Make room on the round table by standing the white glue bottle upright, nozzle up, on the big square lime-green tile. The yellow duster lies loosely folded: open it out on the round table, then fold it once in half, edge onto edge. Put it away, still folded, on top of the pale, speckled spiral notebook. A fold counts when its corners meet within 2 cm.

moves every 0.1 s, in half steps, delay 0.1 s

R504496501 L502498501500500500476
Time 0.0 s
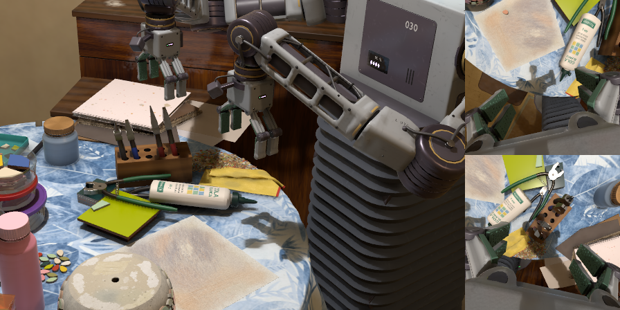C530 R463665619500600499443500582112e488648707 L511669565500600500444500583112e593651522

R510496511500502500500e500494508 L496500507499504502500e496490501
R520496526500506500500e503484530 L483504516499512502500e489478503
R534494546500512500500e506468557 L468510529499522504500e482466508
R546494563500516500500e512454580 L455514540498530506500e471456515
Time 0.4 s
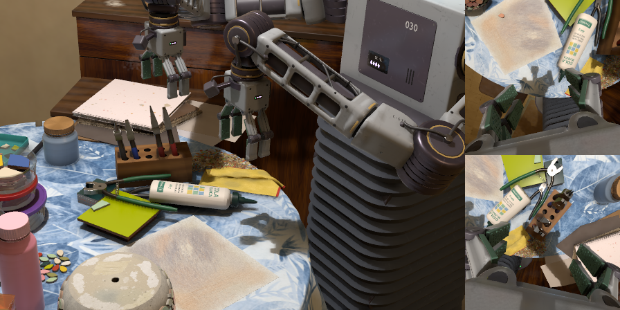C530 R465664622500600500446500584112e488647711 L508670567500600500449500586088e592649522

R553494574500518500500e521448588 L451518545498534506500e468450519
R557494575500518500460e527458586 L449520545498534508500e467464524
R558498571501520498460e530476574 L454528544500534508500
R562504565501524498460 L455540544500534508500
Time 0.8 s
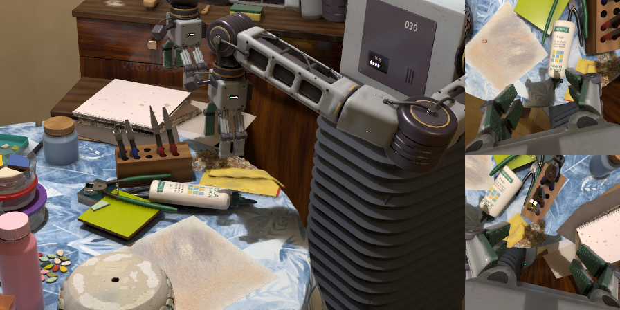C530 R475664637499600499457500590110e493637729 L498675576496600499470500595088e586640525

R564512558502526499460 L460554541498534506500
R567518552502528499471 L467568541498534506500
R563520545501526498500 L474568537500532508500
R553516534501522498500 L482556528500526506500
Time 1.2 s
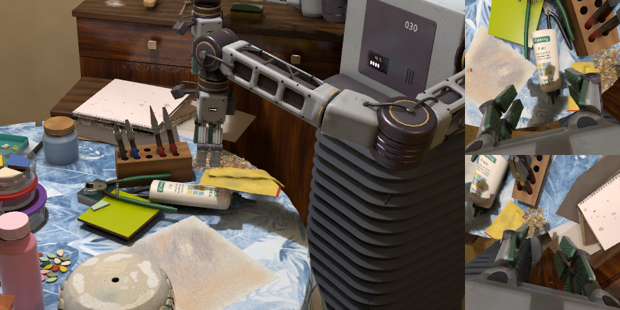C530 R487667647499600500472500596060e500635743 L490685584493600500491500600088e580644532

R534510521501514498500 L491532518499516504500
R516502508 L498514508
R506498502500502500500
R502496499 L502496499501500502500
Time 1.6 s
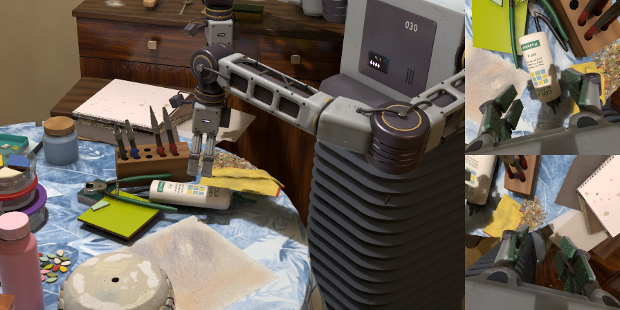C530 R494670653500600500483500599060e505634750 L488694588490600500504500600088e579647535

hold
hold
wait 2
R504494499 L504494499
hold
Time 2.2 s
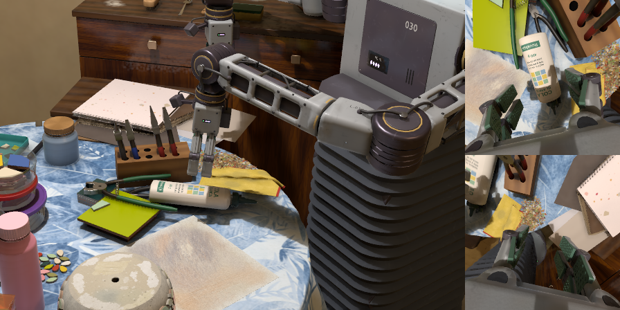C530 R494670652500600500483500599060e505634750 L488694588489599501504500600088e579648534

hold
hold
L502514501
L499532502
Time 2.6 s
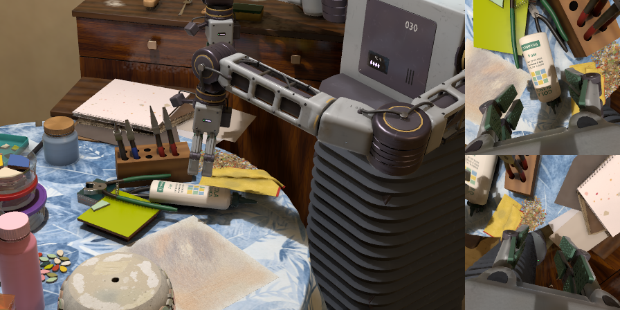C530 R494669652500600500483500599060e505634749 L488693588489599501504500600088e579648534

L498552501
L494562500e497520512
L496568501
L496566501
